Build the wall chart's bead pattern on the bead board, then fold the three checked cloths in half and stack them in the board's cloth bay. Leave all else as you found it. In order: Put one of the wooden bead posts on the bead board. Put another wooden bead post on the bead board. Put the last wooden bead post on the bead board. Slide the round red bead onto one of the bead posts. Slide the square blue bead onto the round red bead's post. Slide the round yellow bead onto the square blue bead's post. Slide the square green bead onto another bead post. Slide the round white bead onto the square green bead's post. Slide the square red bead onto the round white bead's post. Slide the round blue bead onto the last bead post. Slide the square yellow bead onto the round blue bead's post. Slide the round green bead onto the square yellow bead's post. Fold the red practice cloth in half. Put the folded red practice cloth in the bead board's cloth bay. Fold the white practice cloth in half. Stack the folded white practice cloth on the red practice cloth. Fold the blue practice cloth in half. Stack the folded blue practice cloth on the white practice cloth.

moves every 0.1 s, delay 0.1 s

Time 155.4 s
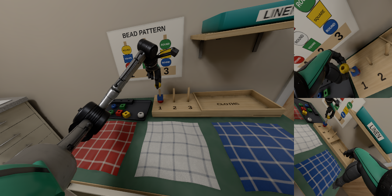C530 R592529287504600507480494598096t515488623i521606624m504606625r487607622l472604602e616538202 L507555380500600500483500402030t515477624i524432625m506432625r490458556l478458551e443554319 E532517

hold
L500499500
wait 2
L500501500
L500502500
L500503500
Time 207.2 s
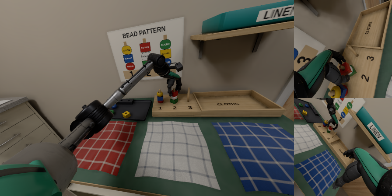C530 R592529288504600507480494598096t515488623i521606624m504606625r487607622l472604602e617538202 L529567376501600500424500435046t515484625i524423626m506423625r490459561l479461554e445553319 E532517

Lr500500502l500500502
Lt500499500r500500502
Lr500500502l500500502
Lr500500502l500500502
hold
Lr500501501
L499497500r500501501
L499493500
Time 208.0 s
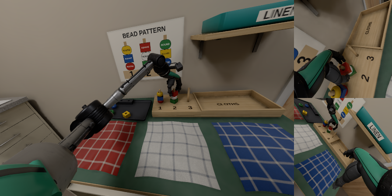C530 R592529288504600507480494598096t515488623i521606624m504606625r487607622l472604602e617538202 L529567376501600500424500435046t515484625i524423626m506423625r490459565l478461559e445553319 E532517

L500486500
L500479499
L496475500500501500500
L490475501500502500500
L480481503500503500500
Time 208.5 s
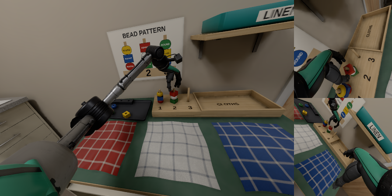C530 R592529288504600507480494598096t515488623i521606624m504606625r487607622l472604602e616538202 L528558376501600500424500436046t515484625i524423626m506423625r490460566l478461559e447549320 E532517

L469489505500505500500
L461497506500506500500
L458500507500506500500e471500497
L458500507499506500500
L458499507499507500500
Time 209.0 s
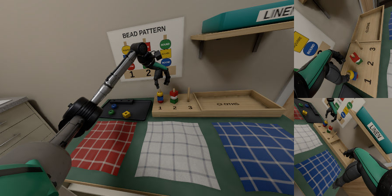C530 R592529288504600507480494598096t515488623i521606624m504606625r487607622l472604602e617538202 L511555379501600500418501443046t515483625i524423626m506423625r490460566l478461559e437548319 E532517

L459500506499507500500
L459502507500507500500
L459505507500506500500
L459507507500504500500
L460510506500503501500
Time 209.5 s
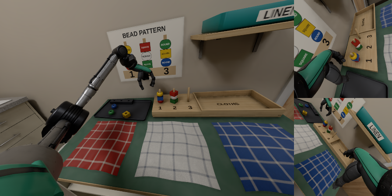C530 R592529288504600507480494598096t515488623i521606624m504606625r487607622l472604602e617538202 L490556382501600500412501452046t515483625i524423626m506423625r490460566l478461559e425549316 E532517

L460512506500504501500
L460513506499504500500
L460513506499504500500
L460513506500503500500
L460512506500503500500e483497491
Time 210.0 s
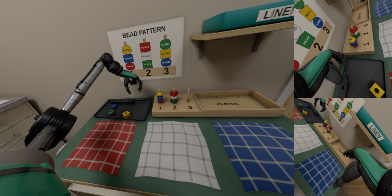C530 R592529288504600507480494598096t515488623i521606624m504606625r487607622l472604602e617538202 L470562385500600500409500458046t515483625i524423626m506423625r490460566l478461559e414550311 E532517

L460512506500503500500e486496493
L460512506500504500500e489497494
L461513506500504500500e492498495
L461513506500504500500
L461513506500503500500
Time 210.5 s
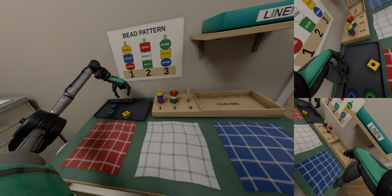C530 R592529287504600507480494598096t515488623i521606624m504606625r487607622l472604602e617538202 L452568388501600500407501463046t515483625i524423626m506423625r490460566l478461559e408549307 E532517

L461512506500503500500
L465511505500503501500
L471509504500503501500
L477507503
L483505503500502500500
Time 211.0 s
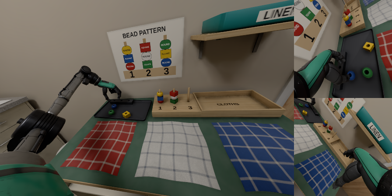C530 R592529288504600507480494598096t515488623i521606624m504606625r487607622l472604602e617538202 L432574391501600500405501469046t515483625i524423626m506423625r490460566l478461559e407548307 E532517

L490503502
hold
hold
L500499499
hold
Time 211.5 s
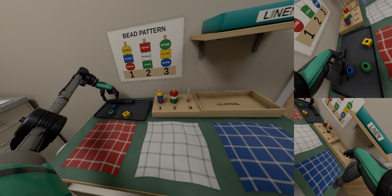C530 R592529288504600507480494598096t515488623i521606624m504606625r487607622l472604602e617538202 L429576392501600500405501470046t515483625i524423626m506423625r490460566l478461559e408548308 E532517

hold
L500503501
L501508501
L501515501
L501520500
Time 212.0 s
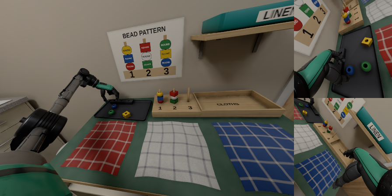C530 R592529288504600507480494598096t515488623i521606624m504606625r487607622l472604602e617538202 L429577392501600500405501470046t515483625i524423626m506423625r490460566l478461559e408548308 E532517

L501522500
L501521500
L500517500
L500512499
L500506499
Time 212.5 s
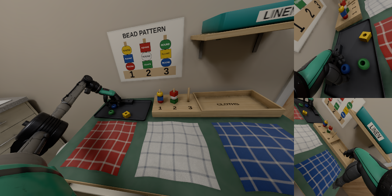C530 R592529288504600507480494598096t515488623i521606624m504606625r487607622l472604602e617538202 L429588392501600500405500470046t515483625i524423626m506423625r490460566l478461559e408552307 E532517

hold
hold
Lt500497500i500503500m500503500
Lt500495500i500506500m500505500
Lt500495500
Lt500495500i500506500m500505500
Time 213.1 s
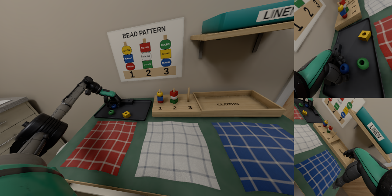C530 R592529288504600507480494598096t515488623i521606624m504606625r487607622l472604602e617538202 L429589392501600500405501470039t515480625i524427626m506426625r490460566l478461559e407552306 E532517

Lt500495500i500506500m500505500
Lt500495500i500506500m500505500
Lt499500500i500501500m500505500
Lt500496499i499503499m500501499
Lt500491498i499504499m500502499r500500498l501500498
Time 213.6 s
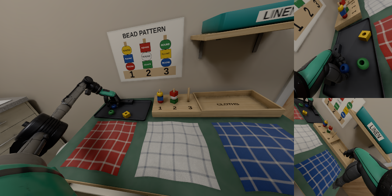C530 R592529288504600507480494598096t515488623i521606624m504606625r487607622l472604602e617538202 L429589392501600500405501470032t515478625i524431626m506432626r490460566l478461559e407552306 E532517

Lt501488498i499505499r500500497
Lt501489498m500504499l501499497
Li499506499r500500497
Lt501491498r500500497l501500498
Ll500500498
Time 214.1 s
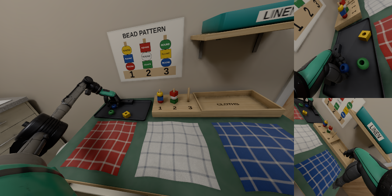C530 R592529288504600507480494598096t515488623i521606624m504606625r487607622l472604602e617538202 L429589392501600500405501470030t515476625i524431626m506431625r490460562l479460556e407552306 E532517

Lr500500497l500500498
hold
Lr500499497l500499498
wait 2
L500495500r499499498l500499498
L500490500
L500482500
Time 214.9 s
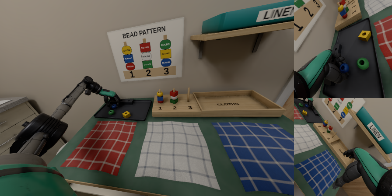C530 R592529288504600507480494598096t515488623i521606624m504606625r487607622l472604602e617538202 L429588392501600500405500470030t515476625i524432626m506431625r490459557l479459552e407552306 E532517

L501477500r500498499
L507475499
L515475498
L525479496
L533483495e500499500
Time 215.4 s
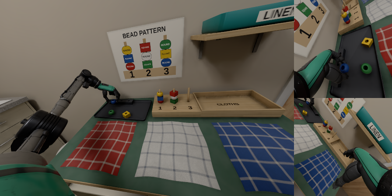C530 R592529288504600507480494598096t515488623i521606624m504606625r487607622l472604602e617538202 L432578392501600500405501470030t515476625i524432626m506431625r490457556l478459551e408549308 E532517

L537486494e501499501
L537485494e503499502
L537485493
L537486494
L537485494
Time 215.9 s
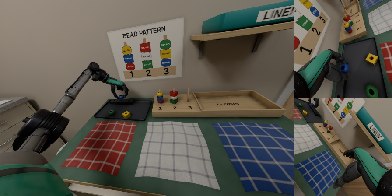C530 R592529288504600507480494598096t515488623i521606624m504606625r487607622l472604602e617538202 L450570389500600500405500470030t515476624i524432626m506431625r490457556l478459551e410549309 E532517

L537486494
L537486494
L537486494
L537485494
L537485494
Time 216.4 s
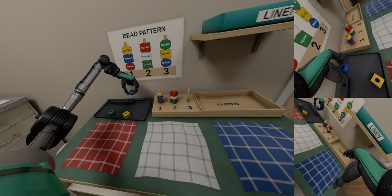C530 R592529288504600507480494598096t515488623i521606624m504606625r487607622l472604602e617538202 L469563386501600500405501470030t515476624i524432626m506431625r490457556l478459551e416549312 E532517

L537485493
L537486493
L537488494
L538490494
L539494494
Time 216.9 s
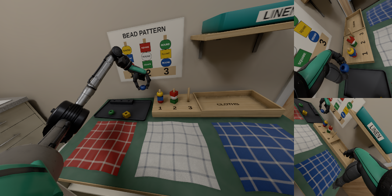C530 R592529288504600507480494598096t515488623i521606624m504606625r487607622l472604602e617538202 L486556383501600500405500470030t515476624i524432626m506431625r490457556l478459551e426548317 E532517

L539496493e520496506
L539499493e520496505
L539499493
L540500493
L539500493
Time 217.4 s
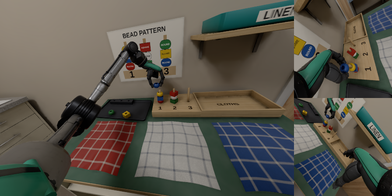C530 R592529288504600507480494598096t515488623i521606624m504606625r487607622l472604602e617538202 L508554380501600499405500470030t515476624i524432626m506431625r490457556l478459551e437546319 E532517

L539500494
L539500494
L540500493
L540500493
L539499493
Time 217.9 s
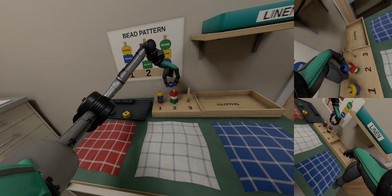C530 R592529288504600507480494598096t515488623i521606624m504606625r487607622l472604602e617538202 L528555377501600499404500470030t515476624i524432626m506431625r490457556l478459551e451545320 E532517

L537499493501500500500
L532499494
L526500495
L519500497
L513499498
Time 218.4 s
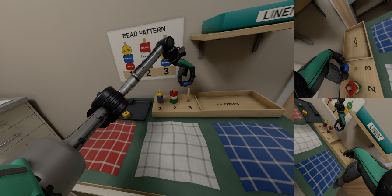C530 R592529288504600507480494598096t515488623i521606624m504606625r487607622l472604602e616538202 L544555374500600500404500470030t515476624i524432626m506431625r490457556l478459551e465541319 E532517

L507499499
hold
hold
hold
L500501498
L501502497
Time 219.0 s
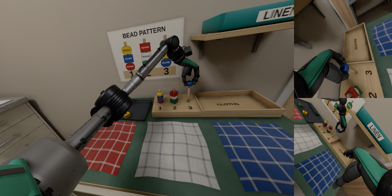C530 R592529288504600507480494598096t515488623i521606624m504606625r487607622l472604602e617538202 L549555373501600500405501470030t515476624i524432626m506431625r490457556l478459551e468540318 E532517

L501503498
L500503499
L500504499
L499505499
L500505500
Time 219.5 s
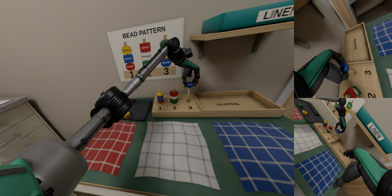C530 R592529288504600507480494598096t515488623i521606624m504606625r487607622l472604602e617538202 L550556372501600500405501470030t515476624i524432626m506431625r490457556l478459551e467542318 E532517

L500505500
L500506500
L499508500
L499509500
L500509500
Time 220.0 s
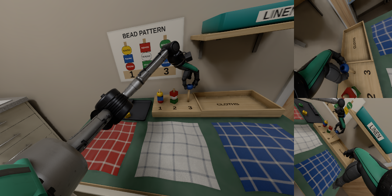C530 R592529288504600507480494598096t515488623i521606624m504606625r487607622l472604602e616538202 L549560373501600500405501470030t515476624i524432626m506431625r490457556l478459551e467544318 E532517

L500511499e496503502
L500513499
L499515500
L500515500
L500516500
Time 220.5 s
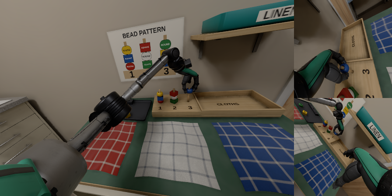C530 R592529288504600507480494598096t515488623i521606624m504606625r487607622l472604602e617538202 L549565372501600500405501470030t515476624i524432626m506431625r490457556l478459551e465547319 E532517

L500516499
L500515499
L500514500
L500512500
L500510500
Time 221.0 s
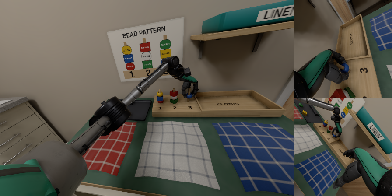C530 R592529288504600507480494598096t515488623i521606624m504606625r487607622l472604602e617538202 L550574372501600500405501470030t515476624i524432626m506431625r490457556l478459551e463551318 E532517

hold
L499502500
hold
hold
Lt500491498i500506498
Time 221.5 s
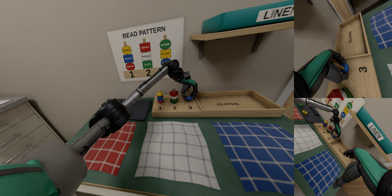C530 R592529288504600507480494598096t515488623i521606624m504606625r487607622l472604602e616538202 L549577373501600500405501470030t515476624i524432626m506431625r490457556l478459551e463553318 E532517

Lt500493499i500505499m500503499
Lt500498500i500501500m500501500
Lt500501500i499499500m500499500
Lt500501500i499498500m500498500
Lt500502500i499497500m500498500
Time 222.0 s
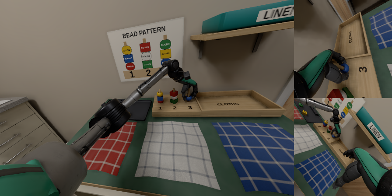C530 R592529288504600507480494598096t515488623i521606624m504606625r487607622l472604602e617538202 L549577373501600500405501470031t515477625i524431626m506431626r490457556l478459551e463553318 E532517

Lt500502500i500497500m500497500
Lt500505500i500493500m500495500r500501501l500501501
Lt500505500i500493500m500494500r500501502l501503503
Lr500502506l501502505
Li500498500r500501504
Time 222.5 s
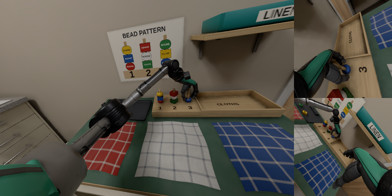C530 R592529288504600507480494598096t515488623i521606624m504606625r487607622l472604602e617538202 L549577373501600500405501470042t515482625i524424626m506425625r490458557l478460552e463553318 E532517

Lr500503504l500500503
Lr500501505
Li500501500l500500502
hold
Ll500500502
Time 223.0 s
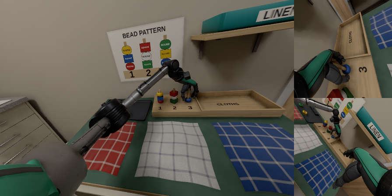C530 R592529288504600507480494598096t515488623i521606624m504606625r487607622l472604602e617538202 L549577373501600500405501470046t515484625i524422626m506423626r490460564l478461557e463553318 E532517

Lr500500501
Ll501500502
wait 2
L500495499
L500489499
L500481500
L500475500
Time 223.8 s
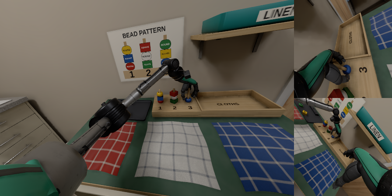C530 R592529288504600507480494598096t515488623i521606624m504606625r487607622l472604602e617538202 L549575372501600500405501470046t515484625i524423626m506423626r490460566l479461560e463552318 E532517

L500467500
L499462500500499500500
L496464500500497500500
L491470499500495500500
L483482499500491501500
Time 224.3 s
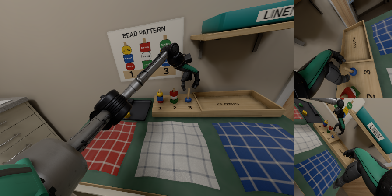C530 R592529288504600507480494598096t515488623i521606624m504606625r487607622l472604602e616538202 L549559372501600500405501469046t515484625i524423626m506423626r490460566l479461560e466544319 E532517

L477492498500486501500
L473499498500484500500e469507505
L472499498500483500500
L472499498499483500500
L473500497499484500500
